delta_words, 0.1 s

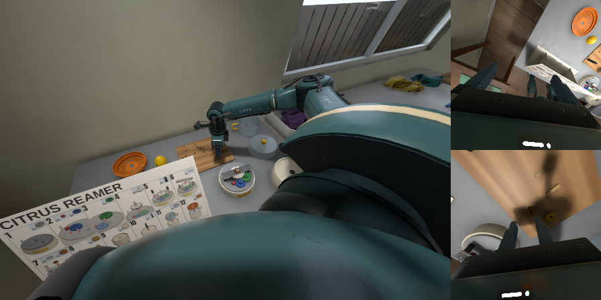R -33 520 461, -1 100 -1, 0 1 100, 36. L -552 131 64, 0 100 0, 74 0 67, 110. Base. Head -42 48. Camera 1383, 0 74 67, 100 0 0

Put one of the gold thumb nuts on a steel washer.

R left 9 down 19 away 12 ccw 4 L right 0 B500500500
